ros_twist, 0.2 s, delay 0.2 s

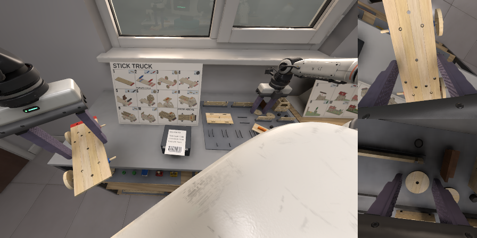R 292 -685 20, 0 0 -100, -58 -81 0, 56. L 400 78 216, -1 0 -100, 1 100 0, 72. Base. Head -33 49. Camera 136 -43 500, 55 -36 -75, -55 -84 0

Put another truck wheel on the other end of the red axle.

right_twist: {linear: {x: 0.000, y: 0.000, z: 0.000}, angular: {x: 0.00, y: 0.00, z: 0.00}}
right_gripper: {position: 0.033}
left_twist: {linear: {x: 0.000, y: 0.000, z: 0.000}, angular: {x: 0.00, y: 0.00, z: 0.00}}
left_gripper: {position: 0.062}
cmd_vel: {linear: {x: 0.000, y: 0.000}, angular: {z: 0.00}}
head: {pan: 0.00, tilt: 0.00}
